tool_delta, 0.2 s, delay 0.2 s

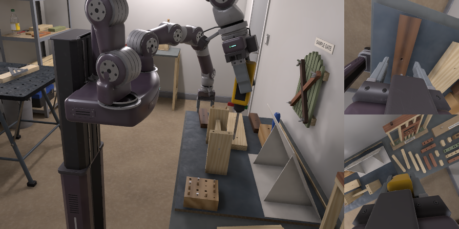R 202 221 707, 35 92 -14, -37 0 -93, 46. L 226 658 1564, 0 100 -1, 100 0 -2, 68. Base. Camera 1572, 2 41 91, 100 -6 0

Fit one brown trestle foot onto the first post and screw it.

R500500499500500500490 L502500518500501500500 B500500500
